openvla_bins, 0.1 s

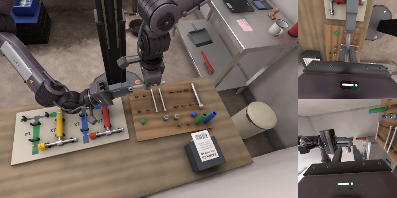R -75 -40 598, 97 -26 2, 10 43 90, 34. L -8 -53 610, -10 48 87, -23 -87 44, 11. Base. Camera 1522, 11 -48 -87

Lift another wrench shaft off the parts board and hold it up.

129 128 128 128 128 128 0 128 128 128 128 128 128 0 128 128 128
